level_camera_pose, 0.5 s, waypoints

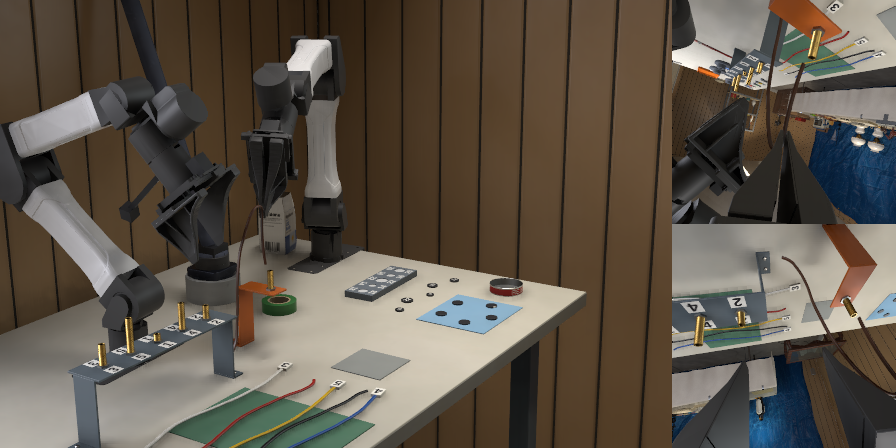R -206 487 1604, 59 79 -18, 38 -7 92, 75. L -122 458 1702, -13 47 -87, 99 6 -12, 3. Camera 686, 0 27 96, 100 2 0
R449622651559579482538493592075 L470614675487547413599506488003

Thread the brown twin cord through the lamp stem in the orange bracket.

L469614675487547413599506488000
